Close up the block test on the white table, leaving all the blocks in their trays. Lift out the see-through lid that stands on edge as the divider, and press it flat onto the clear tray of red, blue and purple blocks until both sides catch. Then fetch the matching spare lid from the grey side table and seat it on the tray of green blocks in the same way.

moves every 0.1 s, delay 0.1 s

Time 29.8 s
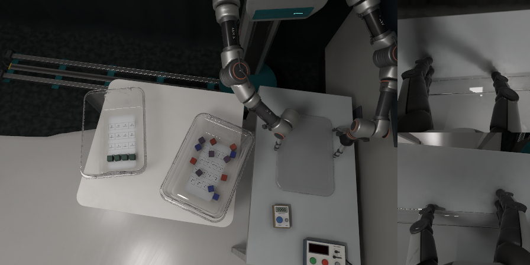C570 R593835366499600499500501600120t500432648i523569648m500569648r477575646e529738400 L674835355501600499472500404116t500567648i523433649m500433649r477426646e700744427

R508501501500499493500 L492501500502501507500t500500499m500499499r500506501
R507499501499499489500t500506502m500497501 L492499500502501511500t500501499i500499499m500498499
R507497501498499484500t500505501i500497500 L493496500502501515500t500502499i500498499r500505501
R507493501497499483500i500497501m500499500r500492503 L493493500502501517500t500504499m500498499r500504502
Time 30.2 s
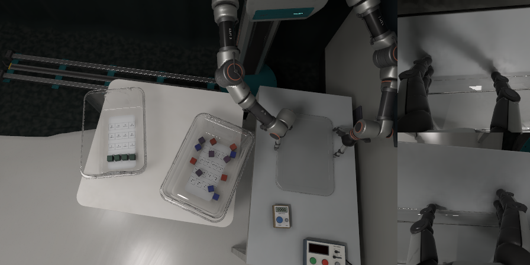C570 R593834366509600499500501600115t500434649i523570648m500567649r477575646e524739400 L674834355491600502472499404116t500566647i523432648m500432648r477426645e701745428

R508488502497499485500t500502500i500497501 L493489500502501518500t500505499r500504502
R509481501497499489500t500501500e480492499 L492483499501501514500i500498499m500498499
R509474501498498493500t500500499r500493502e488485496 L491477500500501508500t500505498
R509466501499498494500t500498499i500501499m500501499e488483496 L490469500t500505498r500503501
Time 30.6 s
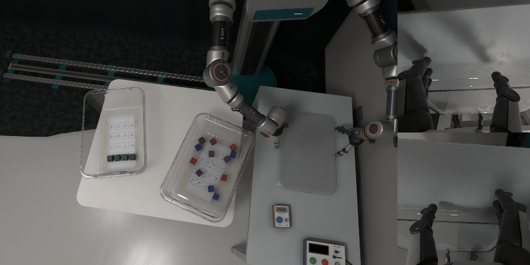C570 R592829366525597496501504600113t500435648i523567649m500566649r477574646e511738400 L675828355471596504472496404119t500567647i523430647m500430647r477426646e704747430

R510459501499498494500t500498499m500502499r500494501 L490461500
R509455500499498494500t500497499i500502499m500503499r500495501 L489456499
R509454501499499493500t500496499i500502499r500496501 L489455500t500505498
R509454501499499494500i500502499m500502499r500497501 L490455500
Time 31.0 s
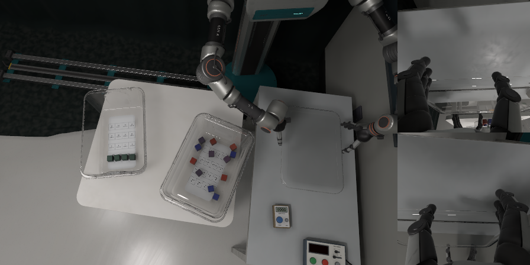C570 R592812366531595495501505600117t500434647i523568648m500568648r477573646e503730399 L675812355471596503473495404120t500567647i523429647m500429647r477426646e710740432

R509453500499498494500t500495498m500502499 L490455500
R510453500499498495500 L490455500t500505499
R510453501i500501500 L489455500
R510453501r500498501 L489455501
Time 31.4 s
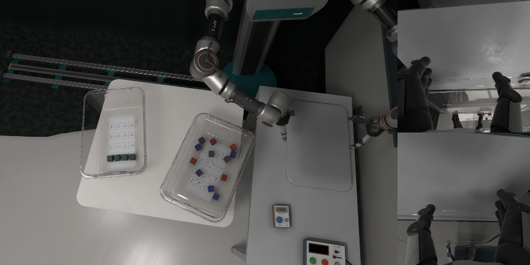C570 R592793366536593495502505600121t500432647i523570647m500570647r477573646e497721399 L675792355471596503473495404121t500568646i523429647m500429647r477427646e714732433

R510453501t500496499i500501500m500501500 L490455501
R500510500500500501500 L500501500500500500500
L501499500
hold
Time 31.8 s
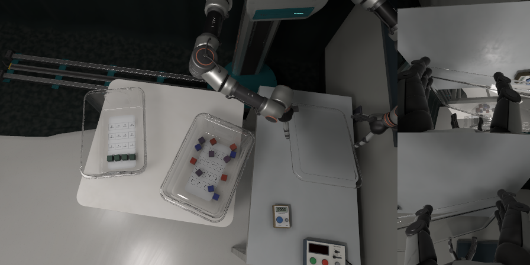C570 R592789367535594495504504600126t500428645i523571647m500571647r477571647e495715398 L674788355471596502474494404124t500571646i523429647m500429647r477429647e715729433

hold
hold
Rt500499500 Li500499500m500499500
hold
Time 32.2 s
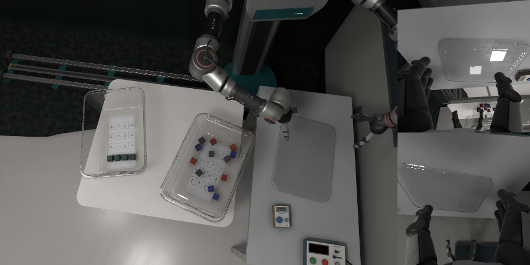C570 R592788366535593495502505600126t500427645i523571647m500571647r477571647e496717398 L675788355471596503473494404125t500572645i523429647m500429647r477429647e716729433

hold
hold
hold
R499511500501501502500t500499500i500502500m500502500r500502500 L501510496500502497500t500502500i500499500m500499500r500499500
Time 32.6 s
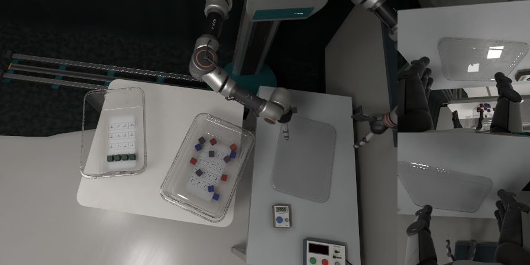C570 R592788366535593495502505600126t500426645i523571647m500571647r477571647e496717398 L675788355471596503473494404126t500572645i523428646m500428647r477429647e716729433

R499523500501502505500t500498500i500503500m500503500r500503500 L502522491499503494500t500503500i500498500m500498500r500497500
R500535500502502508500 L503534486499504491500
R499542501502503511500i500501500 L504541483498506488500t500501500
R499545501502504512500 L504544482498506487500
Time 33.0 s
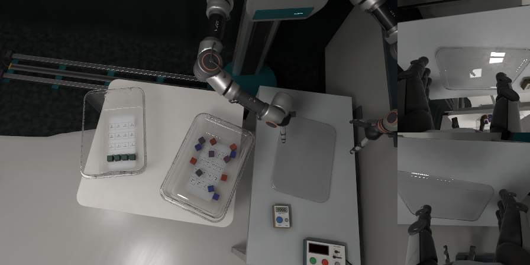C570 R592800367526596496504503600126t500424645i523574647m500574647r477574646e500720398 L676799351481598503467497406126t500575645i523426646m500426646r477426647e711731429

R499546501502503512500 L504544483497506488500
R499545501502503511500 L502546486497505490500
R499544502501503511500 L501546490498503492500
R500540501501503509500 L499543495499501495500
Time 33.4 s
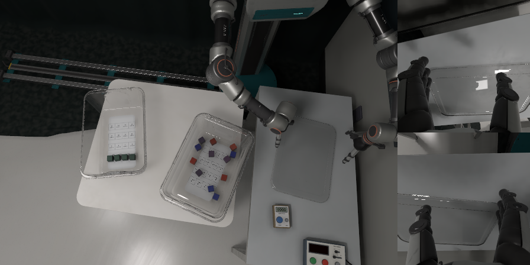C570 R591820367509600499509500600126t500424645i523574647m500574647r477574647e514729397 L677819344496600501459500409126t500575645i523426646m500426647r477426647e698736422

R501533501501502507500 L498538499
R500524501500501504500 L498528500499500499500
R501516500 L499518501
R501510500 L499511500
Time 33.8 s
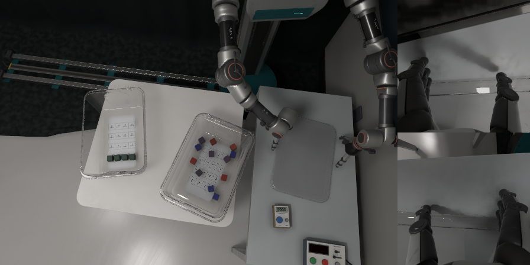C570 R591834367500600501511499599126t500424645i523574647m500574647r477574647e524737400 L677833343500600501458501409126t500575645i523426646m500426647r477426647e688743419

R501507500 L499508500
R500504500
R500503500 L500503501
Rm500499500
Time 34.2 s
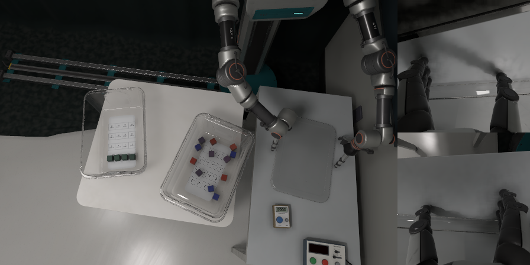C570 R591835367500600500511500599126t500424645i523574647m500575647r477574646e525739400 L677835343500600500458500409126t500576645i523426646m500426647r477426647e686745419

Rt500501500 L500503500r500501500
Ri500499500r500499500
R501503499
R504502498t500501500 L496502501
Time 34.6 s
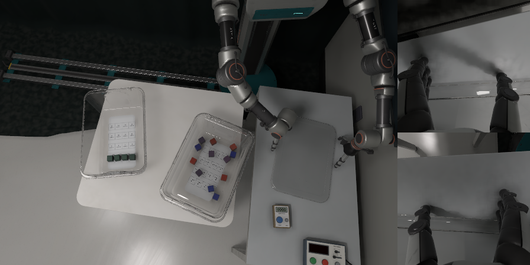C570 R591835367500600500511500599126t500424645i523574647m500574646r477574646e525739400 L677835343500600500458500409126t500576645i523426646m500426646r477426646e686745419

R507500498 L493500502
R508500498 L492501502
R508501498 L493501502t500500499
R507501498m500498501r500499501 L494501502
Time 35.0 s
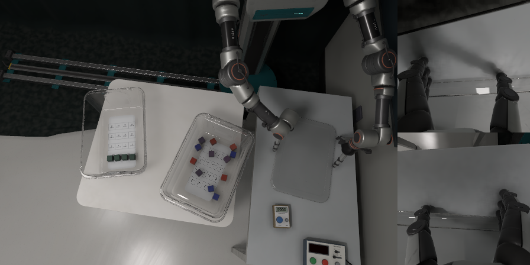C570 R594835367500600500511500599126t500424645i523574646m500574646r477574646e528739401 L674835344500600500459500409126t500576645i523426646m500426646r477426646e687745419

R505501498 L495501502
R505501499 L495501501
Rt500503501i500498501r500498501 Lt500497502i500502501m500501501r500502501
Rt500507503i500496502m500496502r500495502 Lt500493503i500504501m500504501r500504501
Rt500512504i500493502m500494502r500493502 Lt500489504i500506502m500506502r500506502
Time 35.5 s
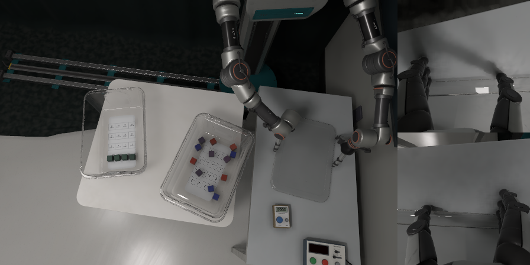C570 R594835366500600500513500599126t500425645i523574646m500574647r477575646e529739401 L674835344501600500460500409126t500575644i523426647m500426647r477426646e687745419

Rt500513504i500493502m500493502r500492502 Lt500487504i500506502m500507502r500507503
R505502499r500492503 L494502501
R507503499t500511503 L492503502m500503501r500507502
R508503499t500508502r500493502 L492503502t500493502
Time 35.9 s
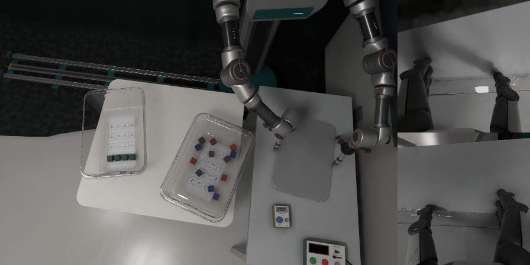C570 R594835366500600500512500599122t500430647i523570648m500570648r477574646e530739401 L673835344500600500460500409120t500569647i523431648m500431648r477426647e687745419

Rt500507502r500493502 Lt500495501i500501500r500506502
Rt500505501 Lm500500499
Rt500504501i500498500m500498500r500493502
Rt500503500i500499500 Lt500497501i500499500r500506502
R507502500500499497500t500502500m500499500r500494502 L492502501501502503500t500499500i500499499m500499500
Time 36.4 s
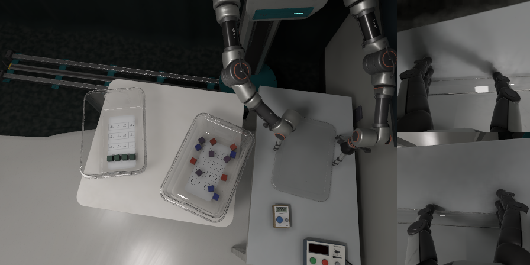C570 R595835366499600500512500599121t500431647i523569648m500570648r477575646e530739401 L673835344501600500460500408119t500569647i523432648m500432648r477425646e688745419

R507500500499499493500t500501500 L492501501502502507500t500500499i500498499m500498500r500505501
R507498500497499489500t500499500i500499500r500495502 L492498501503502509500t500501499r500504501
R506496500496499485500i500500499m500500499 L492495501503502510500t500502499
R506492500495499484500t500497499 L492491501502503510500t500503499m500499499
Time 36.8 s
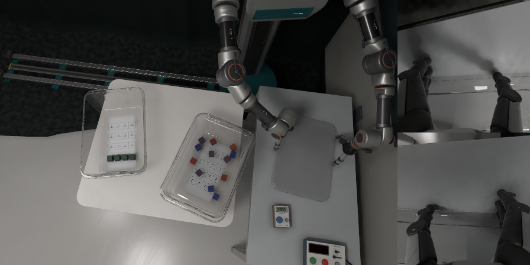C570 R594835366509600498513501599120t500432647i523571647m500569647r477575645e525739400 L674834345493600503460500408121t500569646i523431647m500430648r477425646e687745419

R507487501495499486500r500495501e474495499 L492487500502503509500i500499499
R508480500497499489500t500497499m500502500 L491482500502503508500
R508474499498498493500t500497499i500501500r500496501 L491477501501503507500
R506468499498498495500 L489471501501503506500i500499500
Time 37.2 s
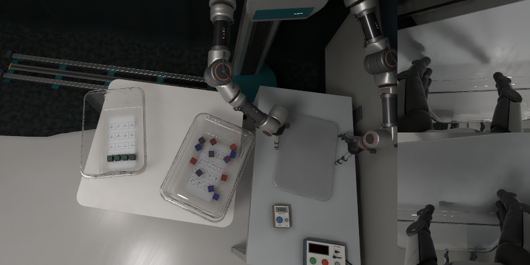C570 R594827366525597493513504599123t500431646i523570646m500571647r477575645e510736400 L674826344481598505461498408123t500570646i523430647m500429647r477426646e690743420

R503463500499498495500 L485465502501503505500
R499460501499498494500 L481462503501503504500t500502499
R494459501498498494500t500497499 L476461503501503505500r500503501
R491459502499498495500 L473462503501503506500
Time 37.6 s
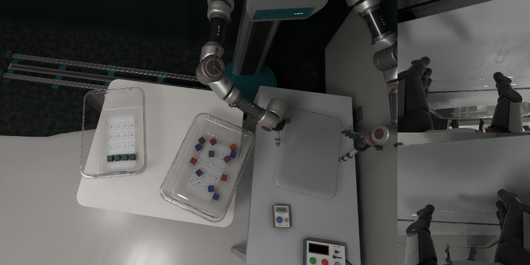C570 R591814366530595491514505599123t500430646i523571646m500571647r477575645e503730399 L671813345477597506461497408123t500570646i523429647m500429647r477426646e696739421

R490459502499498495500 L472462503502503506500
R490459501499498495500 L472462504502503506500
R490459500 L472461505501502504500
R490459499499497497500e481479504 L472460505501501503500
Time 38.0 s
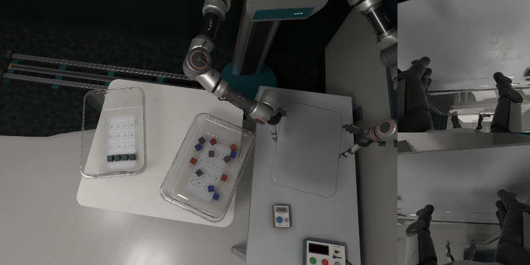C570 R583797367534593490514506599124t500430646i523571646m500571647r477574645e490721401 L663796346472596507461496408123t500570645i523429647m500429647r477426646e700733421

R490458497500496498500e484479504 L472459505
R490458496500496499500e487481504 L472460505501500502500
R490458495500495499500e486480505 L472460505500500502500
R487461493500495498500 L470462506500499502500t500503500
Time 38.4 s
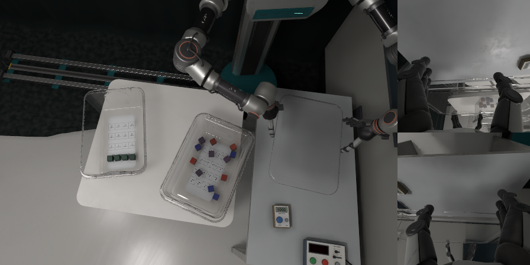C570 R575780367535593491511506599124t500429646i523571646m500571647r477574645e480712403 L656779347471596507464496407123t500570645i523429647m500429647r477425645e702727421

R482464491499494498500 L466466507501498502500
R476471488500492498500 L460472507500497502500
R472482486500491499500 L456482507500496502500
R471489484499491499500 L455490506500495502500
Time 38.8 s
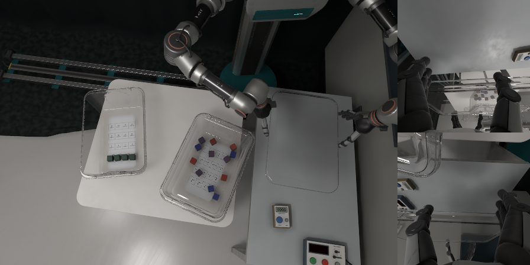C570 R563767362536593494503505600125t500429645i523571646m500571647r477574645e472706408 L645766349471596504471496404123t500570646i523429647m500429647r477425645e702722419

R473495483500491499500 L456496506500495502500
R474498484500491499500 L456498506500495502500
R474499484499491499500 L456499506500495502500
R474499484499491499500 L456499506500495502500
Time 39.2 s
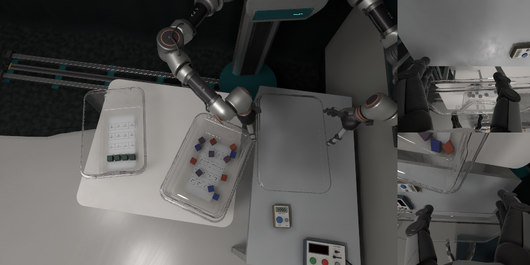C570 R547765355537593498492505600125t500429645i523571646m500571647r477574645e465708412 L630765351470595501482496402123t500570646i523429647m500429647r477425645e697722416

R475498485499491499500 L455499505500495502500
R475498485500491499500 L455499505500495501500
R476499484500490499500 L455498504500495501500
R476500484499490499500e503499498 L455498504500495502500
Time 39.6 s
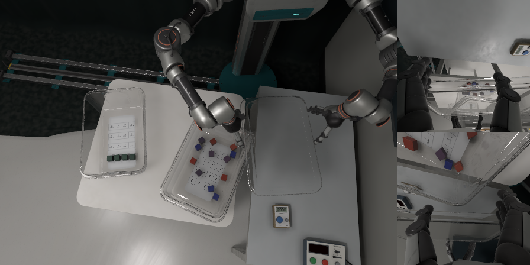C570 R531765348537593503481505598125t500428645i523571646m500571647r477574645e462709414 L615765353471596498493496400123t500570646i523429647m500429647r477425645e690723413

R477500485499491499500 L455499505499495502500
R480499486499491499500 L458499504499495502500
R484499488499492500500 L462499503500496502500
R490499491499493500500 L468498502499497502500
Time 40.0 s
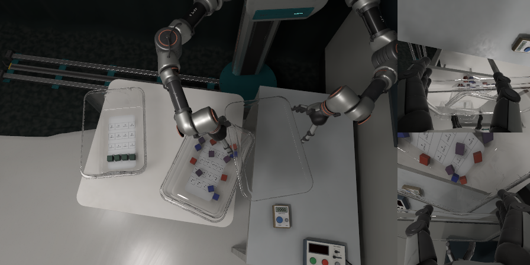C570 R518765341537593506471505596125t500428645i523571646m500571647r477574645e463710414 L600765355471595495503496400123t500570646i523429647m500429647r477425645e682722409

R496499494499494499500 L475498502499498502500
R502499497 L482498501
L487498500
hold
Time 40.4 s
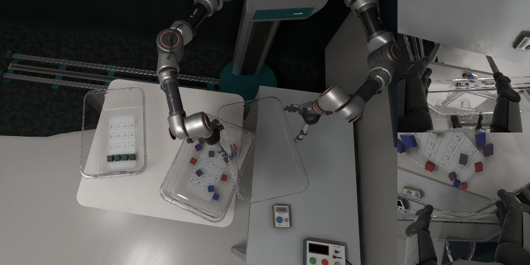C570 R512765338537593507467505594125t500429645i523571646m500571647r477574645e465710413 L594765355471595494507496400123t500570646i523429647m500429647r477425645e677722408

R510499502500497499500
hold
hold
B499498500
B498493499
